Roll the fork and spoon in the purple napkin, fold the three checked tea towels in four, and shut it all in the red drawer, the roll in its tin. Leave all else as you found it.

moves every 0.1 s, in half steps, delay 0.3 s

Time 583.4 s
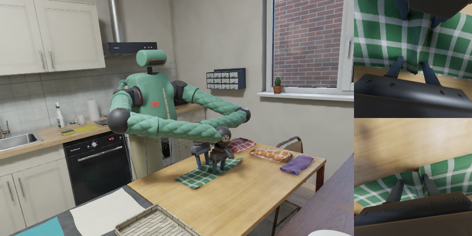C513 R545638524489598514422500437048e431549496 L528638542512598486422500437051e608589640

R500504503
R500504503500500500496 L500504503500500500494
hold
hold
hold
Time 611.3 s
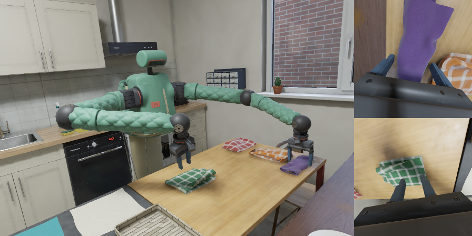C513 R502607484503597524424517438039e375540496 L655636528500600500437500578093e622560650

hold
hold
hold
L500496503500500500495
hold
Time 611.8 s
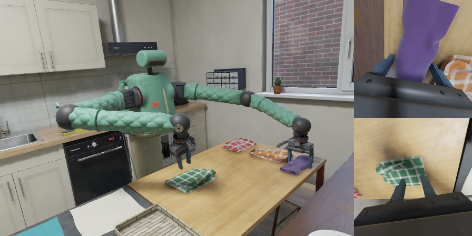C513 R502607484503597524424517438039e375540496 L655639528500600500437500578093e621562650

hold
hold
L498498504500500500495
hold
L500496503499500498494
hold
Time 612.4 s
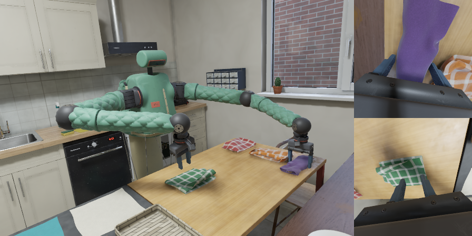C513 R502607484503597524424517438039e375540496 L655639528500600500437500578083e621562650

hold
hold
L500498503498500501495
hold
L501498504500500500497
hold
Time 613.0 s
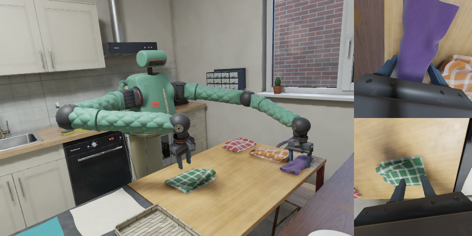C513 R502607484503597524424517438039e375540496 L655639528501600500437500578077e621562650

hold
hold
L500496503500500500495
hold
L498496504500500500497
hold
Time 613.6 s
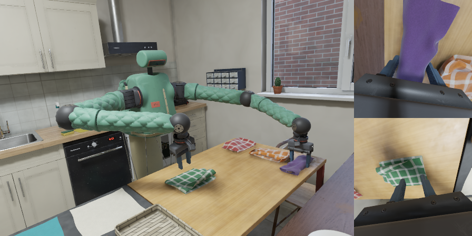C513 R502607484503597524424517438039e375540496 L655639528500600500437500578069e621562650

L500498503
hold
L500498503500500500495
hold
L500496503500500500497
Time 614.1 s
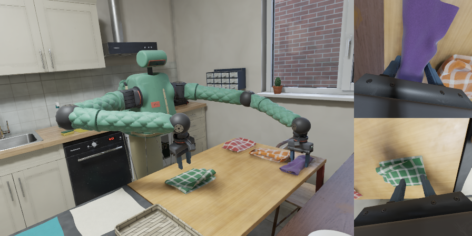C513 R502607484503597524424517438039e375540496 L655639528500600500437500578061e621562650

hold
hold
hold
L500498503498500501495
hold
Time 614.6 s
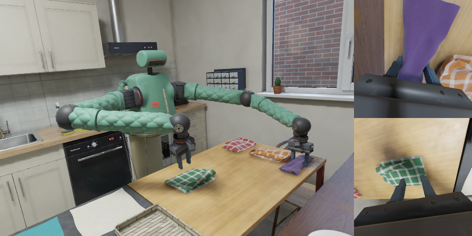C513 R502607484503597524424517438039e375540496 L655639528500600500437500578053e621562650

L500498503500500500497
L498496504
hold
hold
L500498503500500500495
